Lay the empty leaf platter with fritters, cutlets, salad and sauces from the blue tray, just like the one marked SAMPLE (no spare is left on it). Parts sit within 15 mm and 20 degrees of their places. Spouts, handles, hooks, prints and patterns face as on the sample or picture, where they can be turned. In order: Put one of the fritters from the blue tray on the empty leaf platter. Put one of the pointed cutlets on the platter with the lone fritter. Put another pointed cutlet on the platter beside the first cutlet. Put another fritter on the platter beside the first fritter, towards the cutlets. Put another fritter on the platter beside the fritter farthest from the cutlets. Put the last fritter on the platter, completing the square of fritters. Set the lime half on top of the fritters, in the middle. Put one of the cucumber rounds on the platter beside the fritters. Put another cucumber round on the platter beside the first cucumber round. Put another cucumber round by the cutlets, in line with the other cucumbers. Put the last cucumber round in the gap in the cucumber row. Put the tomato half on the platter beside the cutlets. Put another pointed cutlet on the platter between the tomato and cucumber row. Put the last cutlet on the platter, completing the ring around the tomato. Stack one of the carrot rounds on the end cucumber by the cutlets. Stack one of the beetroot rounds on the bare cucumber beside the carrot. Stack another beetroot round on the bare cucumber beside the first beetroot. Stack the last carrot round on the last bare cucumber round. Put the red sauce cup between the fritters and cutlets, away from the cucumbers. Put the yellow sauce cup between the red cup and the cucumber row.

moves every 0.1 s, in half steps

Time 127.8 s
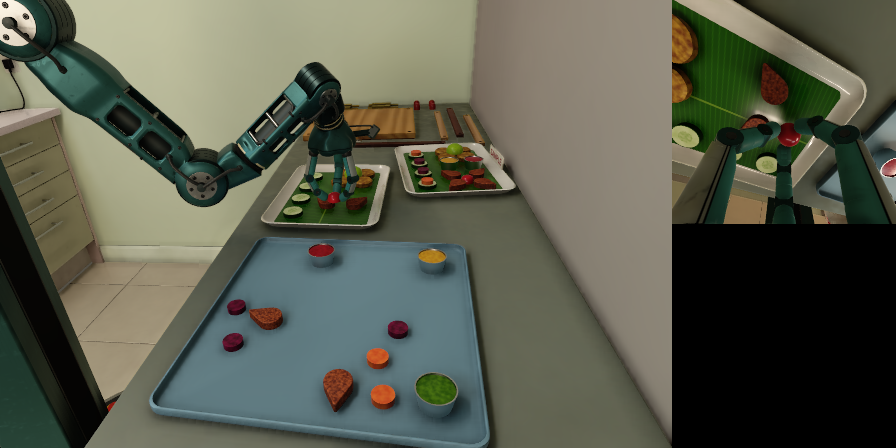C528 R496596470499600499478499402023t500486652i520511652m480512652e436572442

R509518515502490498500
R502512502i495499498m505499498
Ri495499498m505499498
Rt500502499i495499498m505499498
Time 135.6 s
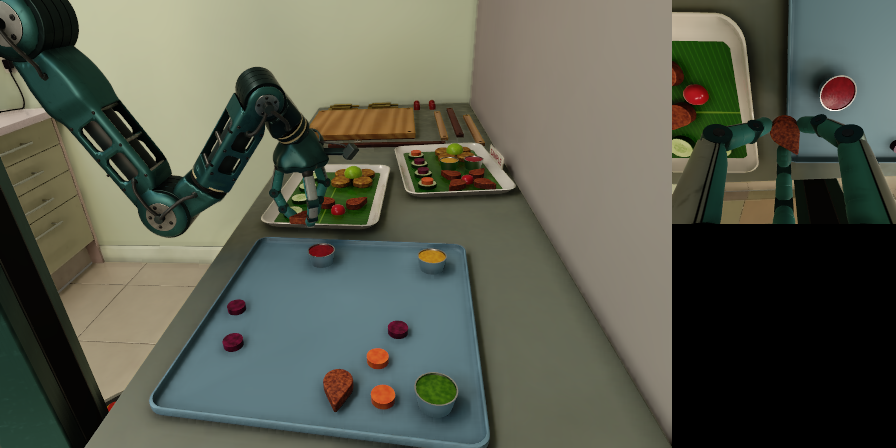C528 R483592442500600499439499421034t500475652i523513652m478513652e425580431

R521508609502466500500
R518514591502470498500
R513518569502478498500
R509518540502486500500
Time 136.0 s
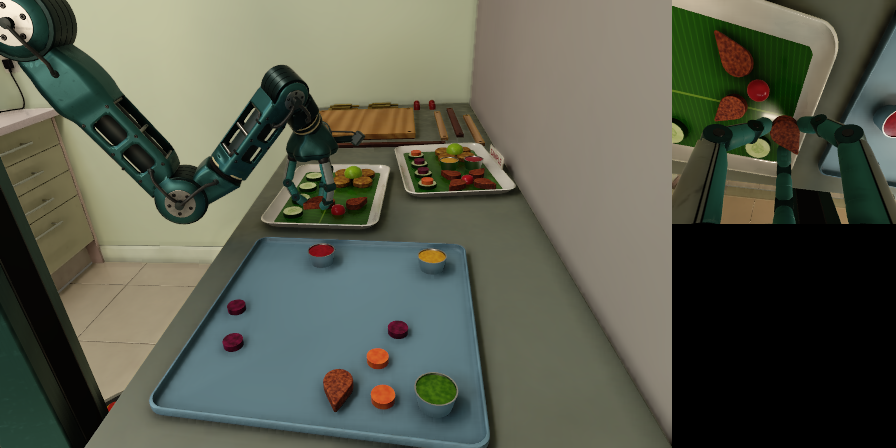C528 R486594461500600500457500410034t500475652i523513652m478513652e428578438

R505516518
R502510504m505498498
hold
Rm505498498
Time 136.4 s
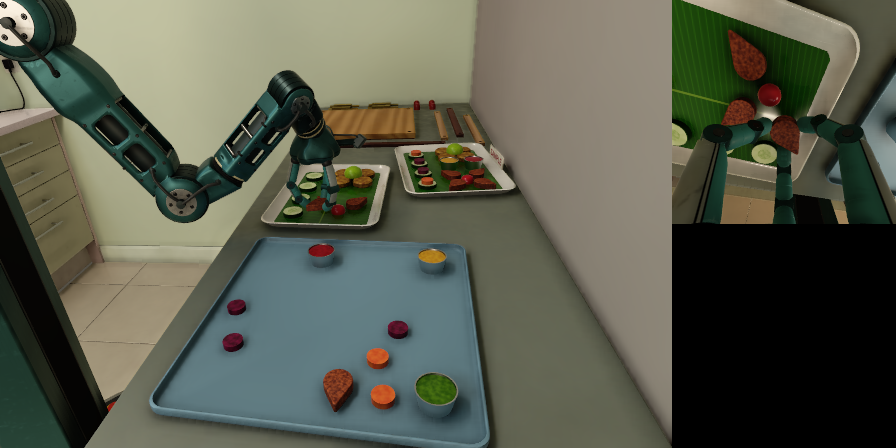C528 R487597464500600500459500409034t500475652i523513652m478513652e427578439

Ri493495497m505499498
R500502500i493495497m505499498
R498512500i493495497m505499498
R498522500i493495497m505499498
R498526500i493495497m505499498
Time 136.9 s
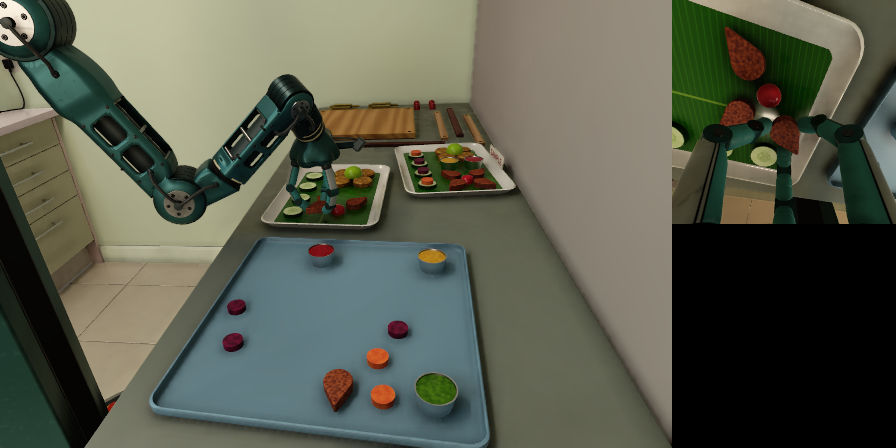C528 R487599464500600500459500409034t500475652i523513652m478513652e426579439

R498522500m505499499
R498518500i493495497m505499499
R500512500t500503499i495496498m504499499
Rt500501500i498499500m501500500
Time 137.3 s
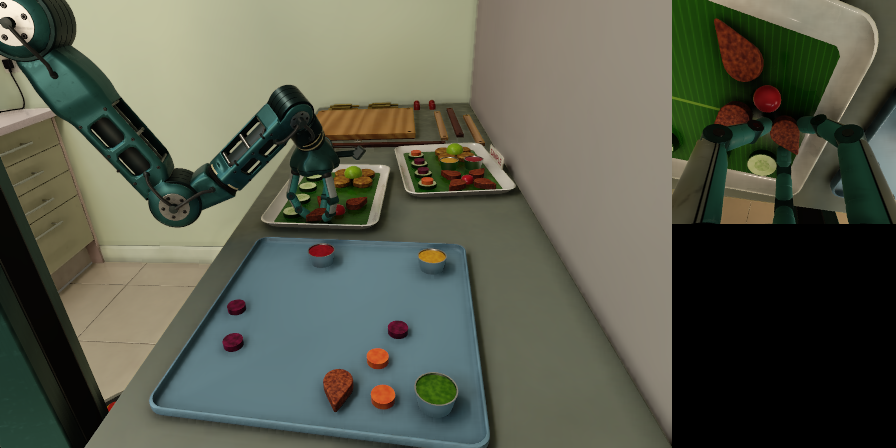C528 R486603464500600500459500409034t500475652i523513652m478513652e424580439

Rt500499500i501500500m500500499
R500500500t500499500i501501500m499501500
Rt500498500i501501500m498501500
hold
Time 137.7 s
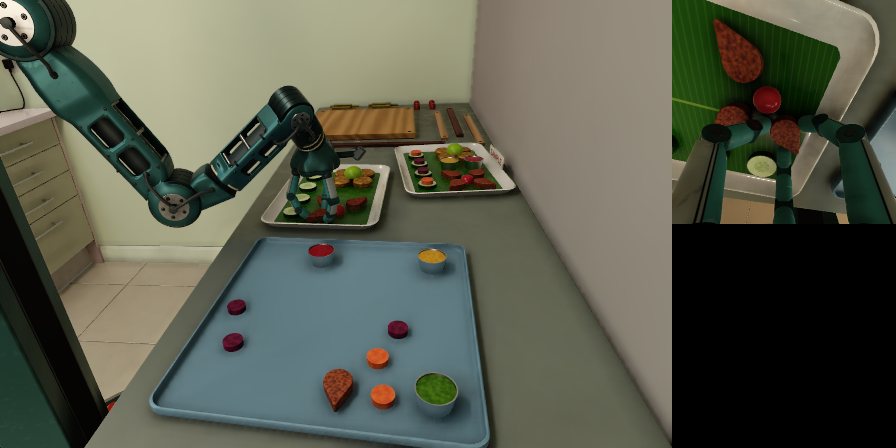C528 R487603464500600500459500409038t500474652i525514652m477513652e424580439

hold
hold
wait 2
R500490500m501500500
R500478498
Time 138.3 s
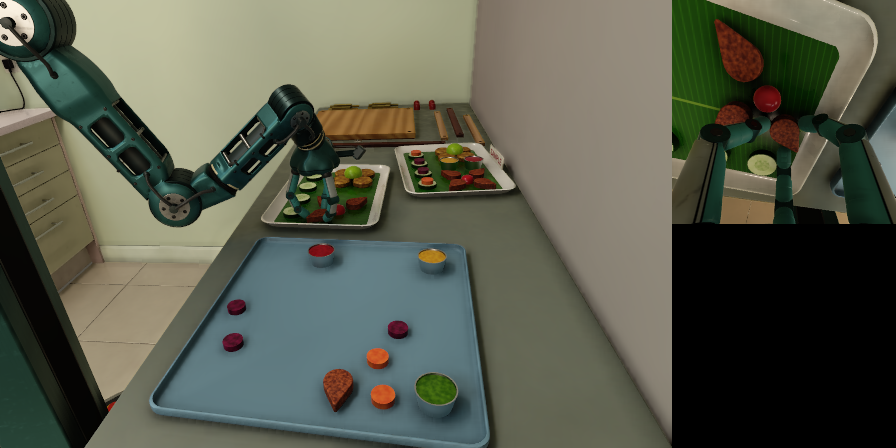C528 R486602464500600500459500409039t500473652i525514652m476514652e424580439

R501460490500502498500t500499500m500500499
R502448474500504500500t500497500i502501500m498501500
R506454435500510500500t500494500i504502500m495503501
R509470399500514500500
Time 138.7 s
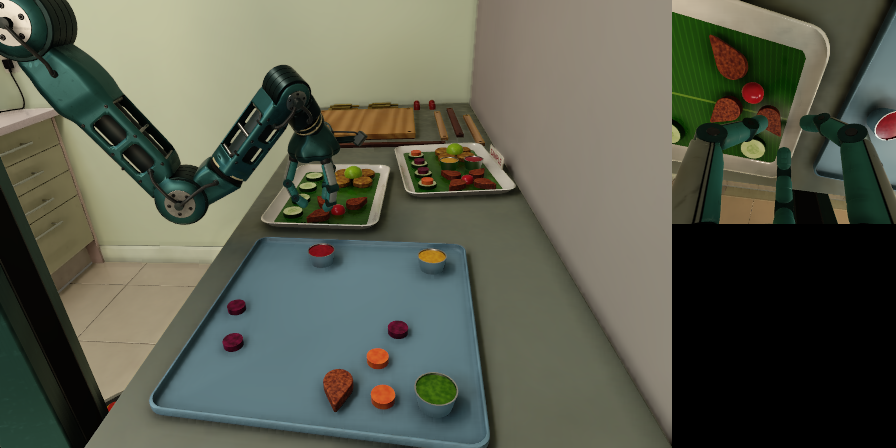C528 R487593455501600500455501411046t500468652i527516653m473515652e428578437

R510486377500516500500
R511494371500518502500
R511500369498518502500
R511500369498518500500
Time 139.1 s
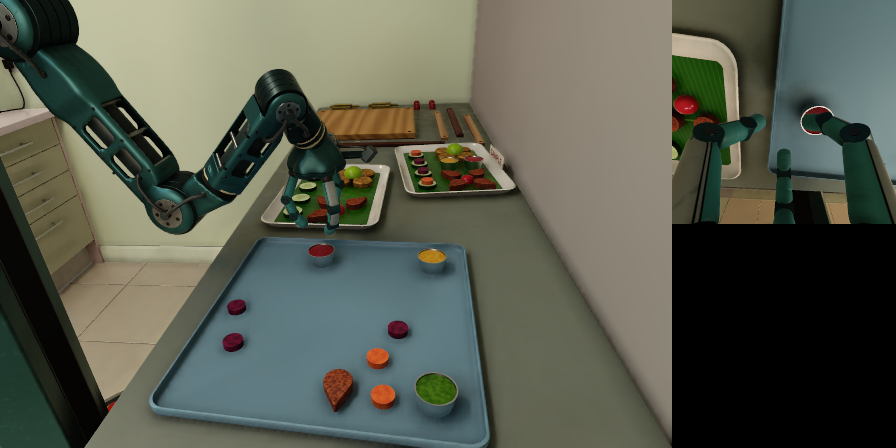C528 R490592428500600500444500417049t500467652i528516653m472516653e430577425

R509500369498516500500
R511500369498514500500
R511500369498512500500
R511500369500510500500
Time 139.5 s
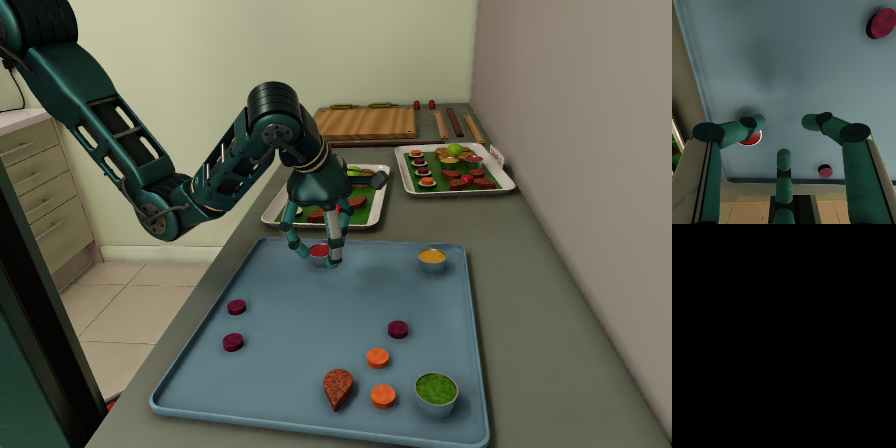C528 R492592401500600500436500423049t500466652i528516653m472516653e432573412

R511500369500508500500
R511500371498506498500
R511500371498504498500
R511500369498504500500
